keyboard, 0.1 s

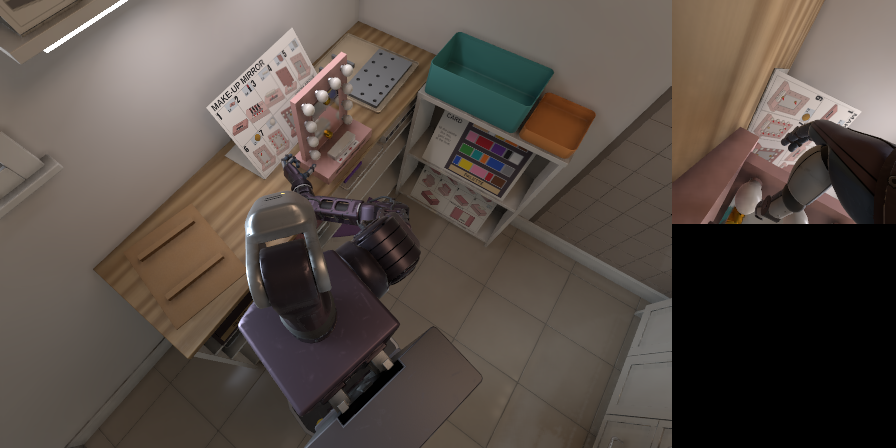R -147 932 673, 35 25 90, -93 -6 37, 72, tips 13 -3 104, 20 82 106, 5 82 105, -8 34 56, -18 33 50. Base. Camera 1817, -3 90 43, 100 4 0

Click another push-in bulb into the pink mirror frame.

> d6 f2 w9
